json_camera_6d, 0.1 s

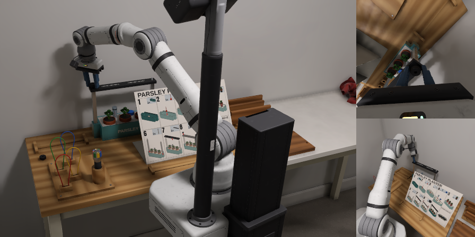R -367 -147 1833, 4 80 60, -93 -20 32, 32. Base. Camera 984, 3 -89 -46
{"arm": {"position": [-0.367, -0.147, 1.833], "rotation": [-0.371, 0.570, -0.734, -0.928, -0.197, 0.316], "gripper": 0.032}, "base": [0.000, 0.000, 0.000]}

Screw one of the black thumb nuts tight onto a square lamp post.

{"arm": {"position": [-0.367, -0.148, 1.832], "rotation": [-0.371, 0.570, -0.733, -0.928, -0.198, 0.316], "gripper": 0.036}, "base": [0.000, 0.000, -0.001]}
